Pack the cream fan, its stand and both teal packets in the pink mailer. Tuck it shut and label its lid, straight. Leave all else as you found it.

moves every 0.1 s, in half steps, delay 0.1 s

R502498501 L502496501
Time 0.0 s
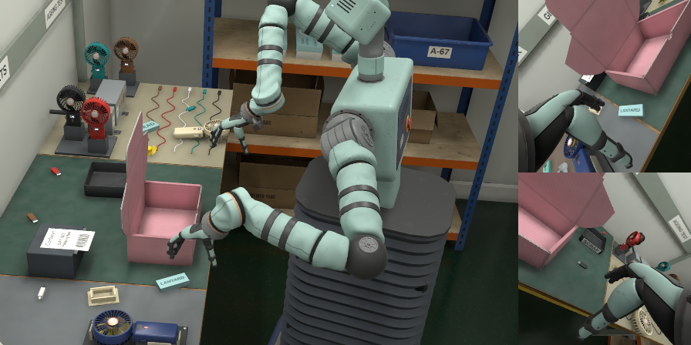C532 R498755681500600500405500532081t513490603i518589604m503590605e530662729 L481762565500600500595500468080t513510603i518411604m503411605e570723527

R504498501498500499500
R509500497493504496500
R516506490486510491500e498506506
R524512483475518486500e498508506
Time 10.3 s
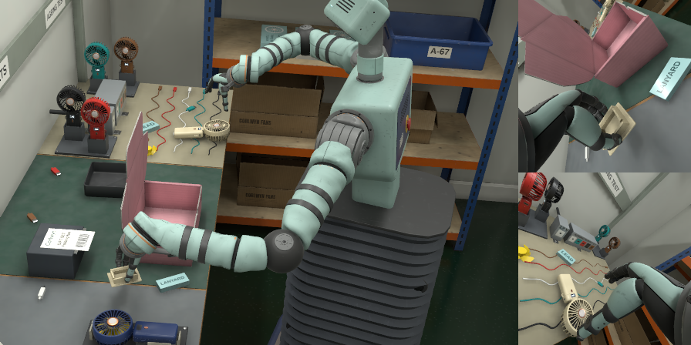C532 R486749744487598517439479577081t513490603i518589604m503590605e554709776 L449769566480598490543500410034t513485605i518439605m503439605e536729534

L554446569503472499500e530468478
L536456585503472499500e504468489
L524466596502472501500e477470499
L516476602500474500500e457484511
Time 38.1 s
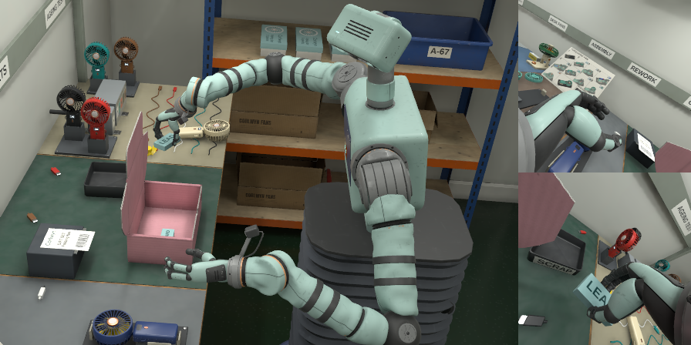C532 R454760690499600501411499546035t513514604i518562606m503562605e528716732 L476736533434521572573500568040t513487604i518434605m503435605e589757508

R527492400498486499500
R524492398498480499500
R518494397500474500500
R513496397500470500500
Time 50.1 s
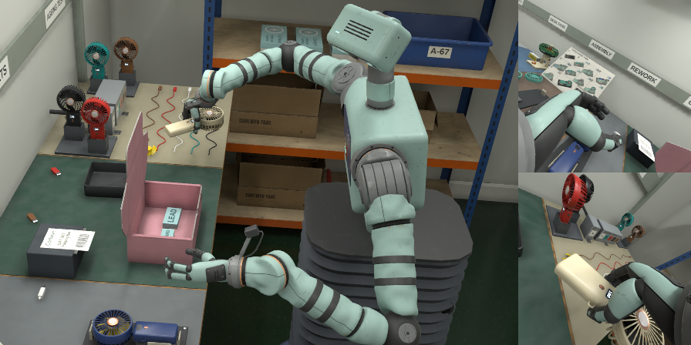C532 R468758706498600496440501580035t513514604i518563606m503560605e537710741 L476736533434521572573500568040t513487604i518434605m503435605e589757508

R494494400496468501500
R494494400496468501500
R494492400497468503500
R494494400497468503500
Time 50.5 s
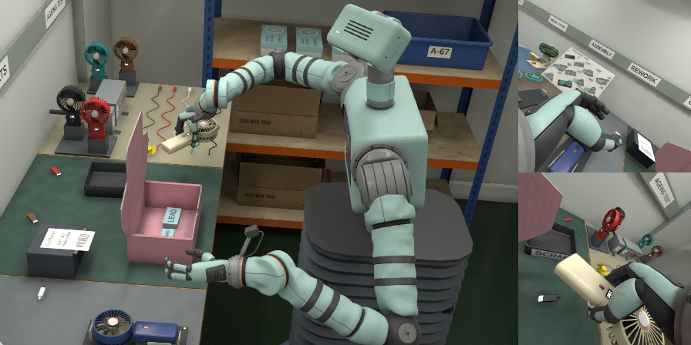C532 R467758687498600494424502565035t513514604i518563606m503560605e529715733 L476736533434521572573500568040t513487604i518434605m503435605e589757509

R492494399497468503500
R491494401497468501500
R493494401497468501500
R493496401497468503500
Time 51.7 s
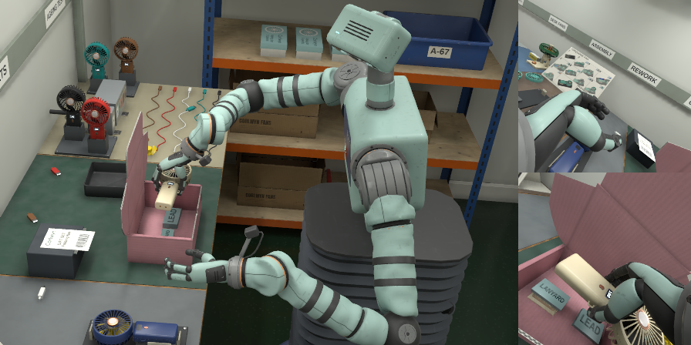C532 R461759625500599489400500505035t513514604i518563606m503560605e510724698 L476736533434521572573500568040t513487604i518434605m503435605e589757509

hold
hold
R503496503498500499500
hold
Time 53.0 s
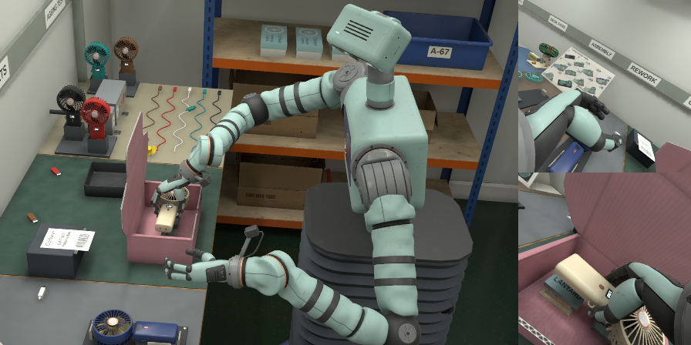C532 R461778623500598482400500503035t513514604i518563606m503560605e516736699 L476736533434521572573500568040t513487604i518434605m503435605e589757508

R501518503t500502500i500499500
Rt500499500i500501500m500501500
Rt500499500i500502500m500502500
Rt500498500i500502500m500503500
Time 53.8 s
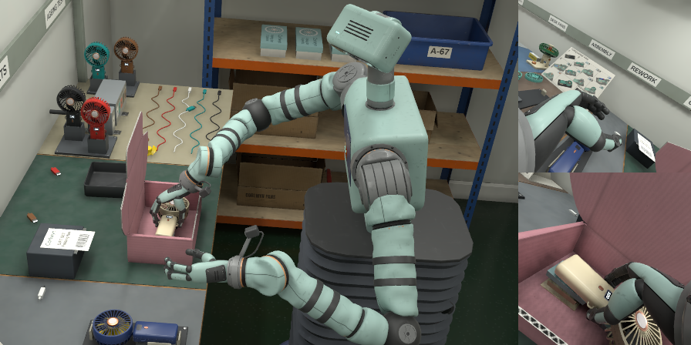C532 R461782624499598482400500503049t513508605i518570606m503568606e517737699 L476736533434521572573500568040t513487604i518434605m503435605e589757508

Rt500497500i500504500
Ri500500499
Rt500501500i500498500
hold
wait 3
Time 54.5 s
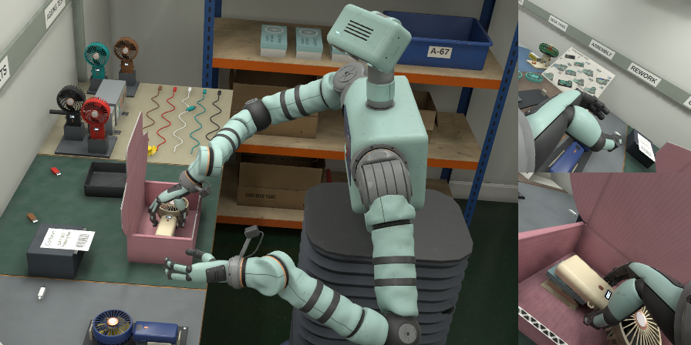C532 R461782624499598482400500503056t513505604i518573606m503573605e517737699 L476736533434521572573500568040t513487604i518434605m503435605e589757508

R503496503
hold
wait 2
R501458503e490476505 L493496544
R501416503e481458509 L481498586
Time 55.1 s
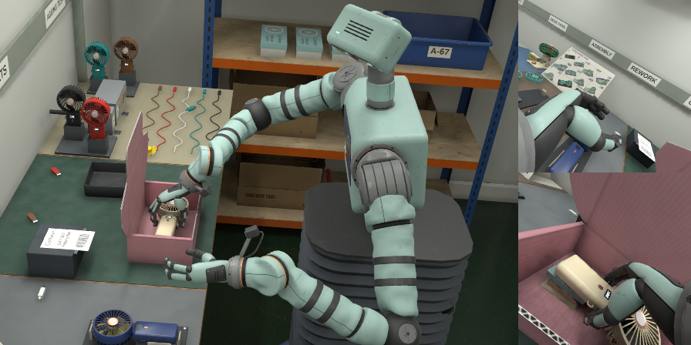C532 R461781624500598482400500503056t513505604i518573606m503573605e516735700 L476736534434521572573500568040t513487604i518434605m503435605e587759511

R501402503e479452506 L476496602
R501404503 L478496602
R503400503501496503500 L479496600500500500500
R505400504505490506500 L479496600
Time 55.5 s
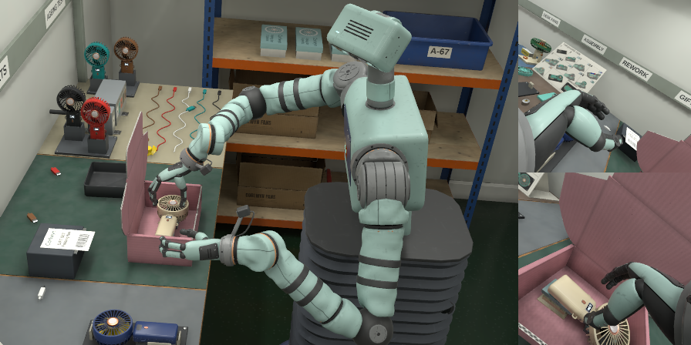C532 R461760624499598482400499503056t513505604i518573606m503573605e512724701 L470736556433521572573500568040t513487604i518434605m503435605e575770528

R507398504510482509500 L479496600
R508396509513474512500 L479498600500500500500
R510396509515470513500 L479496598e457510570
R510396509515472513500 L481496599e453498536
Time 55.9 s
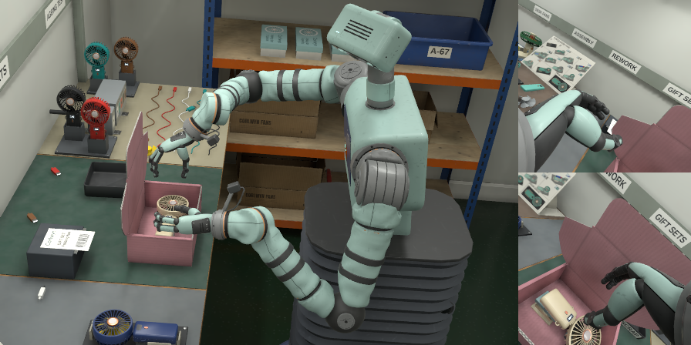C532 R462738625493599489401492487056t513505604i518573606m503573605e509712704 L464736578433521571573500568040t513487604i518434605m503435605e564775546

R510398507514472515500 L485498596500500500500e451492516
R506400506514472515500 L488498593e446486510
R496412507515472513500 L488496593e442482511
R481428509513476512500 L490496591e439480512
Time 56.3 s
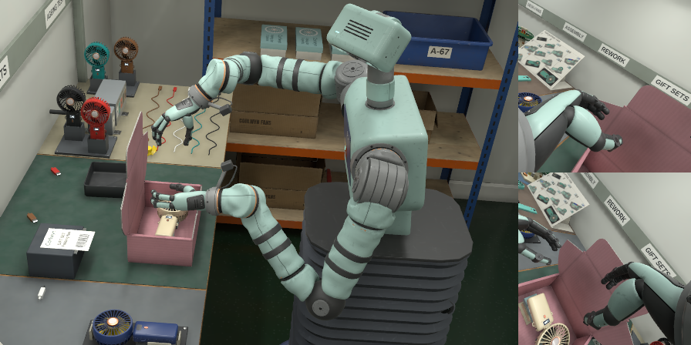C532 R462716627484599498408484464056t513505604i518573606m503573605e508700705 L461736599433521571573500569040t513487604i518434605m503435605e553772550

R458452508508486509500 L491498581e448482519
R440472504 L493498569e464488533
R434488502 L495498549e479494533
R439496502 L499496529e489496522
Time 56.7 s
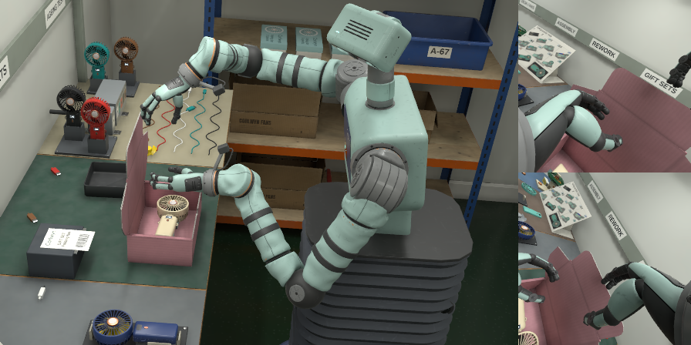C532 R452708629479598501412482455056t513505605i518573606m503573605e507698701 L458736616433521571573500569040t513487604i518434605m503435605e545770556

R456500501 L502496513
R473500500
R489500501
hold
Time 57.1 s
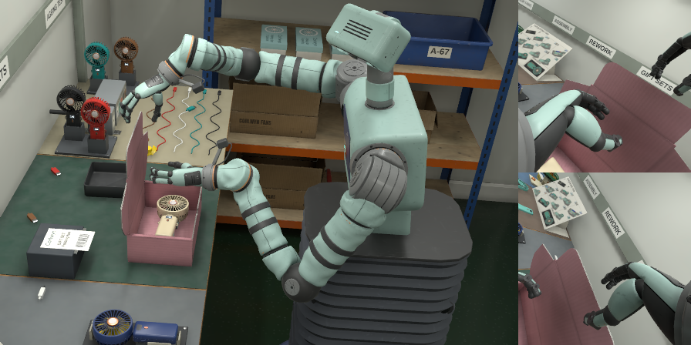C532 R443708629479598501412482456056t513505605i518573606m503573605e506698698 L458736619433521571573500569040t513487604i518434605m503435605e545769558

R502498501
hold
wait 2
R503496497 L503498499
L501498496
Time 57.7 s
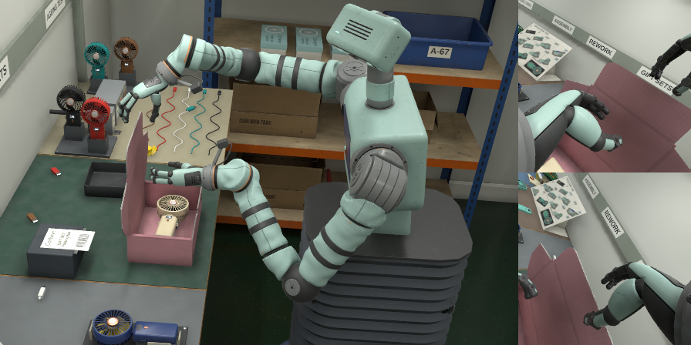C532 R442708629479598501412482456056t513505605i518573606m503573605e506698698 L458736619433521571573500568040t513487604i518434605m503435605e545769558

hold
hold
hold
R506512500 L488496517
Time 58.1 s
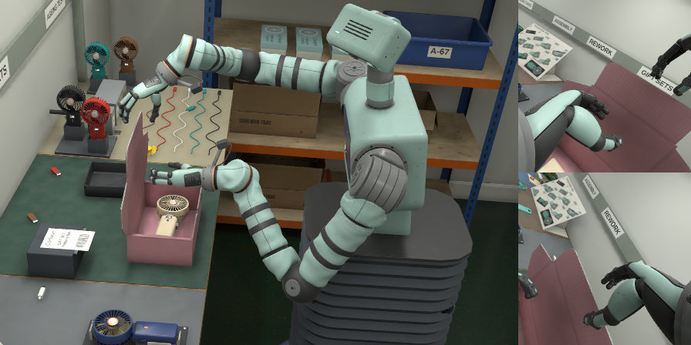C532 R442708629479598501412482456056t513505605i518573606m503573605e506698698 L458736618433521571573500568040t513487604i518434605m503435605e545769557

R509528499 L475496532
R507532498 L469498538
R509532499 L472498537
R517526499 L478496529e475484519
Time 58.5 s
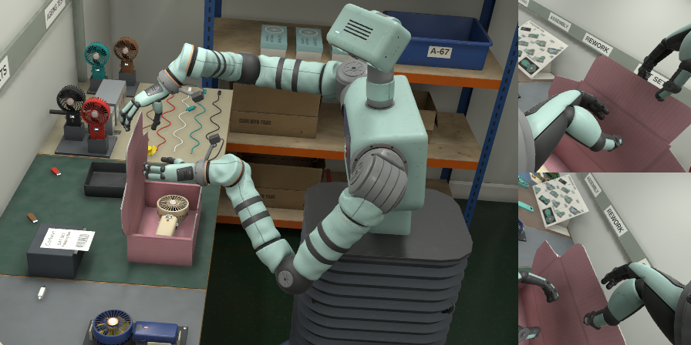C532 R444715629479598501412481456056t513505605i518573606m503573605e507703700 L451736626433521571573500568040t513487604i518434605m503435605e540767564

R525518500501500498500 L488496519e482488511
R537506497 L500498508e492496506
R547500498499500496500 L508498502
R551504497 L511498499
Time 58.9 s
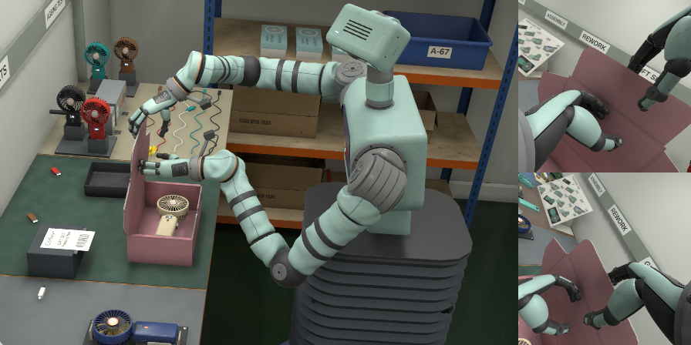C532 R452718628481598500412483456057t513505605i518575605m503573605e508704703 L450736628433521571573500569039t513487604i518436605m503435605e538766565

R554508496500500494500 L513498500
R551514497500500492500i500497500 L510500501
R549520497500498492500i501494500 L508504502i500497501
R543526497499498491500i501492500 L506508502i500496501
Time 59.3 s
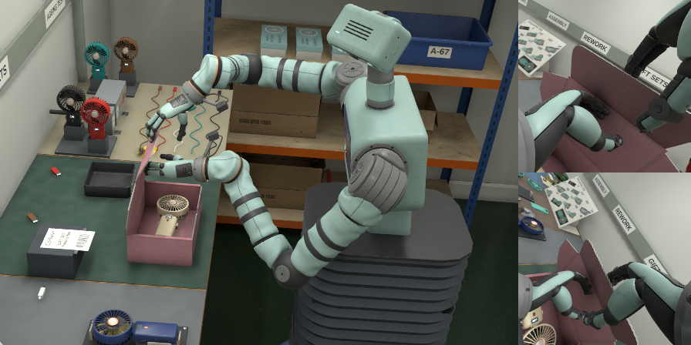C532 R463722628485599500411486456058t513505604i517578605m503574605e509705706 L453737628433521571573500569038t513487604i518438605m503435605e540767565

R536530499499498489500i502492500 L504512499i500494501
R528534498501498490500i502491501 L501518498m500499500
R518538497500500492500m500499500 L498526493500500500500i500492500
R511540497500500494500i501491501 L497530489e507504479
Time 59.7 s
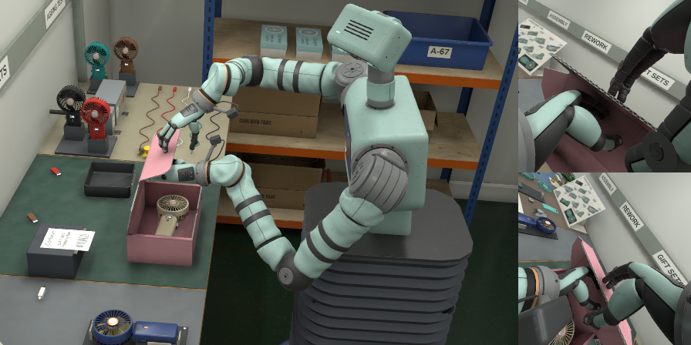C532 R468728628490599500411491456057t513505604i518575605m503574605e510708708 L453741628433521571573500569038t513487604i518438605m503434605e542768564

R507540498 L497532482i500491500e506504475
R501540498502500501500 L498536472e512506468
R496540499503500505500i499499500 L499538462e516506461
R492538500501498511500i499504500m501498500 L503532451i501495501e519506454
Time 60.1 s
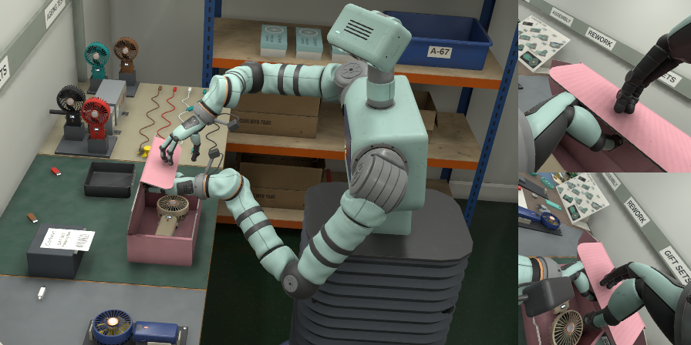C532 R468736628488599500411490456053t513505604i519568606m503573605e511713708 L453749623433520571573500569041t513487604i517432605m503434605e545770557

R492536504500500515500t500499500i499507500m501501501 L505526443t500504500i501493500m500497500e520506450
R505518518496508511500t500493500i500511499m501509501 L509514444497498497500t500509500i501490499m500491500e518504457
R518492535490514505500t500488500i500515500m500515501 L513502452495496494500t500514500i500490499m500486500e517502467
R529466549485518500500t500486498i500513499m500519499 L518492457494494494500t500517500i499488500m500483500e514502477
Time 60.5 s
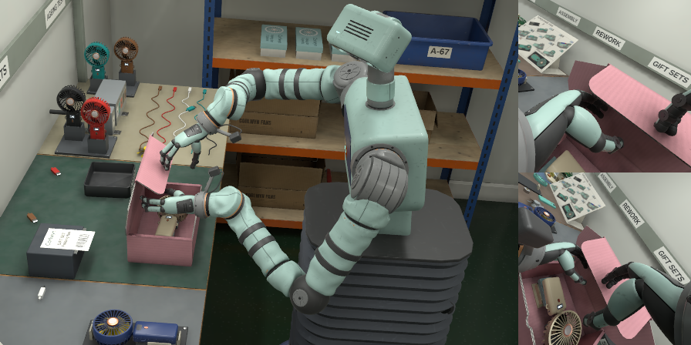C532 R469738633480598496410479463074t512496605i518584606m504583605e515718713 L455753610432523569571500570063t513497605i518420605m503423605e549771548

R534456557484522497500i500509499m499518499 L519488460494492494500t500516499m500484500e512502483
R533458556484524497500t500495499m499513499 L516488463494492494500i500494499
R525468554482524498500i500503499 L511488464494492494500i500497499
R510484554475528499500m499496500 L506490462492496493500
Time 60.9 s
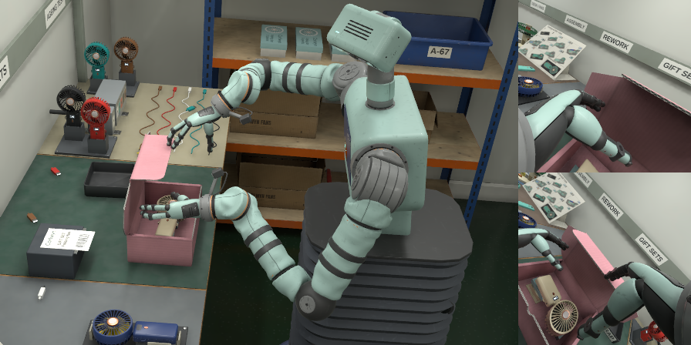C532 R475731643479597487405477479081t512489603i518589604m504599604e521715724 L457751602430529565568500574080t513510604i518414605m503411605e552771545

R498498552468534501500m499492501 L502492461490500491500
R486514550464540501500m499491501 L499492462489502488500e488486471
R478528550460542502500m500493501 L497492463487502488500e483484467
R470536547457542503500m500496501 L495494463487504488500
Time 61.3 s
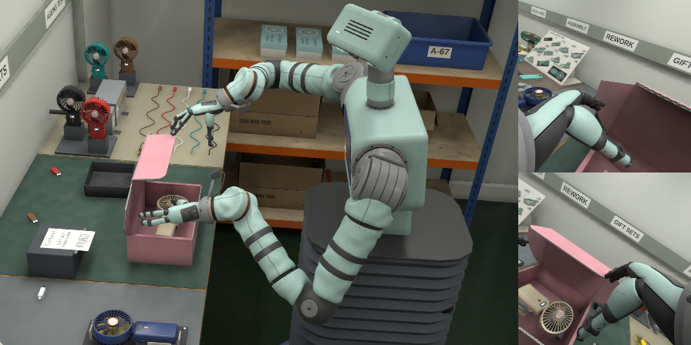C532 R472734654472591468404476514081t512489603i518590604m503590605e530721733 L457751594433540562568500573080t513510603i518412605m503410605e551769539

R467542546457542503500m500499501 L493496462487504488500
R465542545457544503500 L491494463487504488500
R465542544457544503500m500501500 L490494465487504488500
R466542542457542503500 L489496467487504488500
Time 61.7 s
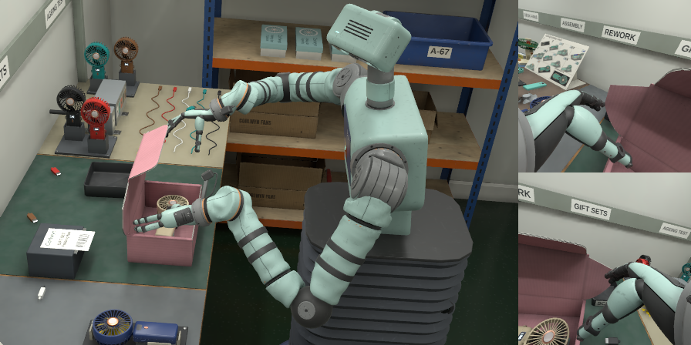C532 R463743663458576451415485550081t512490603i518590604m503589605e540734734 L455751586440552560571500571080t513510603i518412605m503410605e547765533

R465540537459542504500 L486496472489504488500
R464530527466538508500 L479496481494500494500e478482489
R460520513472532510500 L474496488500494500500e483490501
R458510499479524514500 L469496499508488509500e488502517
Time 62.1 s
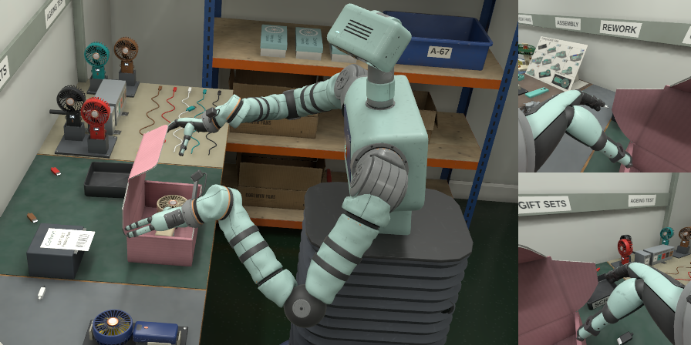C532 R453750669438558446434500575081t512490603i518590604m503590605e544745729 L450750581441557557570500572080t513510603i518412605m503410605e543762531

R457504491484520516500 L466496508512484514500e490508531
R462498486489516515500e487536450 L467496513512484514500e489508534
R469496486491514514500e490538444 L470496514510486514500e487506534
R478496489494510511500e495532455 L480496510508490509500e490504526
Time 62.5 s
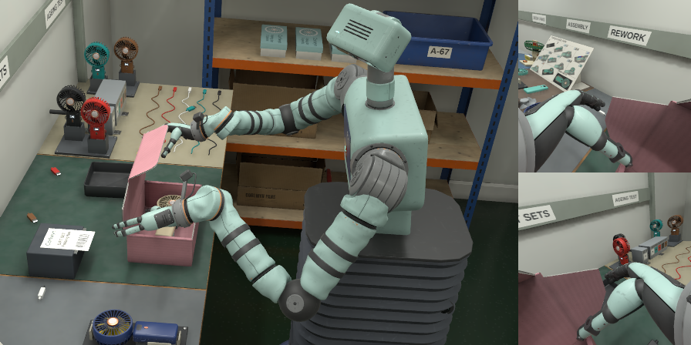C532 R444750667427546450443500582081t512490603i518590604m503590605e542753718 L442750584430546554562501579080t513510603i518412605m503410605e541763538

R487494494496506507500e497520470 L487496507506494506500e493502517
Le496500507
R501498498499502502500
hold
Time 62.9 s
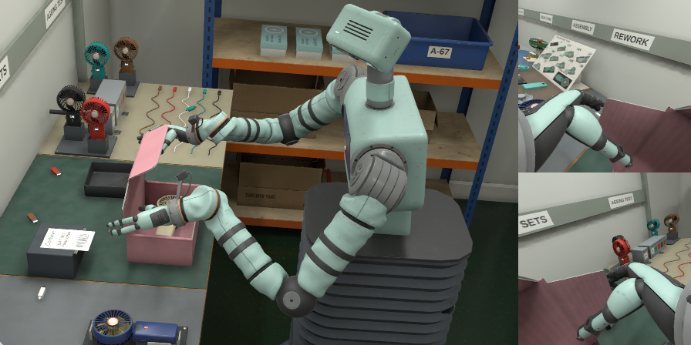C532 R443750666425544451445500584081t512490603i518590604m503590605e541756714 L441750584428544554560500580080t513510603i518412605m503410605e540764540

hold
R502496501
hold
R504496495 L504496508
R507496483 L507496519
R510496476 L511498524
